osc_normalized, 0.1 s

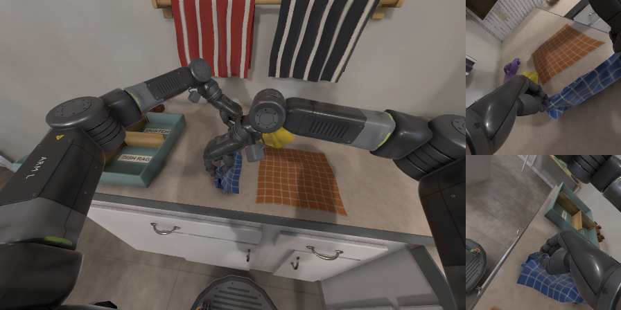R 368 88 84, -1 -1 -100, 0 100 -1, 0, tips 14 47 121, 21 57 125, 4 54 124, -10 43 56, -22 42 51. L 571 88 84, 1 0 -100, 0 100 0, 0, tips 15 -69 111, 21 -45 121, 5 -39 117, -10 -43 56, -22 -42 51. Base. Head 8 42. Camera 94 13 430, 71 10 -69, 14 -99 0

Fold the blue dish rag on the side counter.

[0.002, 0.075, -0.020, 0.000, 0.000, 0.000, 1.00, 0.000, 0.000, 0.000, 0.000, 0.000, 0.000, 0.000, 0.000, 0.000, 0.000, 0.000, 0.000, 0.000, 0.000, 0.000, -0.001, 0.082, -0.018, 0.000, 0.000, 0.000, 1.00, 0.000, 0.000, 0.000, 0.000, 0.000, 0.000, 0.000, 0.000, 0.000, 0.000, 0.000, 0.000, 0.000, 0.000, 0.000, 0.000, 0.000, 0.000, 0.000, 0.000]
